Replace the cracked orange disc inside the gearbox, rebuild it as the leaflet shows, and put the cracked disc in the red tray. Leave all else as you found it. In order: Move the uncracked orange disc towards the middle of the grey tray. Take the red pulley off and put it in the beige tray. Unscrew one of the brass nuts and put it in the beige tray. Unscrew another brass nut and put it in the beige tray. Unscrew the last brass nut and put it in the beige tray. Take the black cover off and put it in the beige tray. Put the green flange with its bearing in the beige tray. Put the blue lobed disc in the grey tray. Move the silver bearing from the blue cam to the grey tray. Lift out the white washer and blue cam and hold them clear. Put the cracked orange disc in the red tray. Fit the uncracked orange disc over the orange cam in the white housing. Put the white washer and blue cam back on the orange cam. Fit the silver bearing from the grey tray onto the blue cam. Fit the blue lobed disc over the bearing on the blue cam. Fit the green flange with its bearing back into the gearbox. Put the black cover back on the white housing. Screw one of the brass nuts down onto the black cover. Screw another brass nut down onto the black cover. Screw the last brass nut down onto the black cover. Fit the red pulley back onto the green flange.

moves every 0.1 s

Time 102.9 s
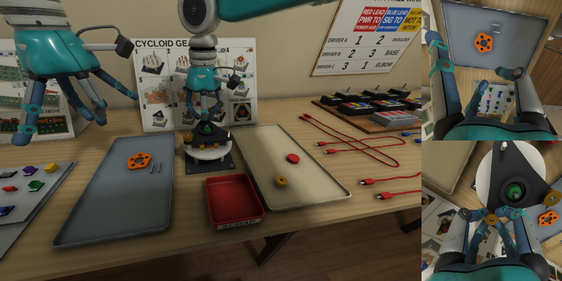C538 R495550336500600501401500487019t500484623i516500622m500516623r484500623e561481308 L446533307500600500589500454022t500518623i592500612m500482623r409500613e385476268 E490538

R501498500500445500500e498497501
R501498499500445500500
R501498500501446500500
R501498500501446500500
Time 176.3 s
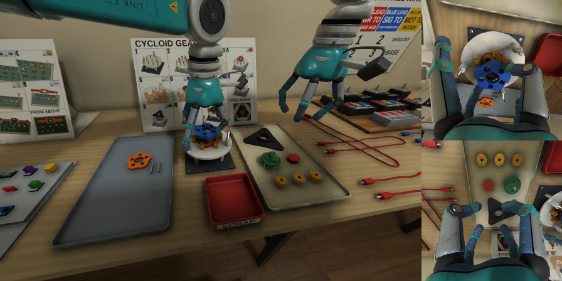C538 R552540324500600500419500559050t500468623i532500623m500532623r468500623e617469294 L496551324500600500589500455052t500532622i584500618m500467622r417500618e437486283 E490538

L500487499i494500503r504500502
hold
Li496500502r504500502
Li497500501r504500502
hold
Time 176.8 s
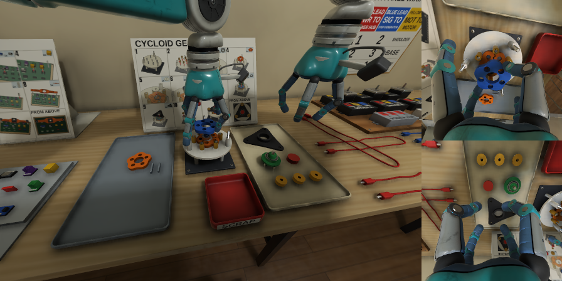C538 R552540324500600500419500559050t500468623i532500623m500532623r468500623e617469294 L496547324500600500589500455052t500532622i578500621m500467622r422500621e437485283 E490538

Rt500498501i503500501m500502501r497500501
Rt500488503i514500502m500512503r485500502
Rt500475503i537500501m500526503r463500501
Rt500466500i554500489m500531500r444500488
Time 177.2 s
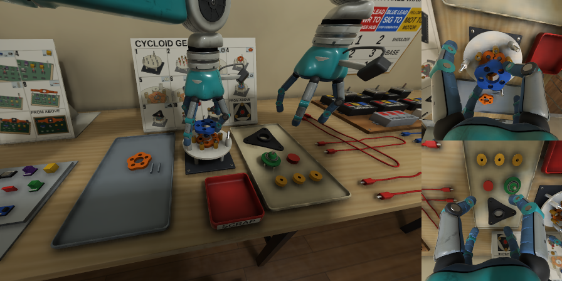C538 R552540324500600500419500559073t500456627i546500626m500543626r453500626e617469294 L496548324500600500589500455052t500532622i575500622m500467622r424500622e437485283 E490538

Rt500474497i549500483m500529497r457500488
Rt500485497m500519496
Rt500492497r489500492
Rt500495499i506500495
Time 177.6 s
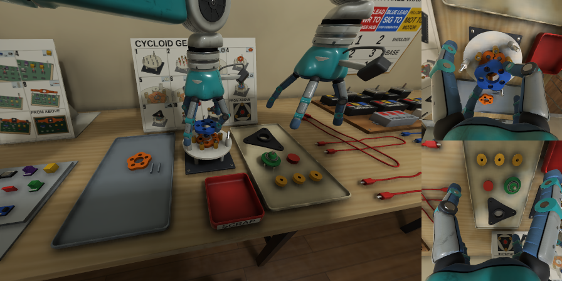C538 R552540324500600500419500559126t500429624i594500611m500571624r410500614e617469294 L496548324500600500589500455052t500532622i575500622m500467622r424500622e437485283 E490538

Rt500497499
R501499499500496500500t500511500m500492500r494500495 L499493498500499500500
R501499499500489500500t500513500m500488500 L495484497500497500500
R500499499500485500500t500511500m500489500 L486482492500491500500
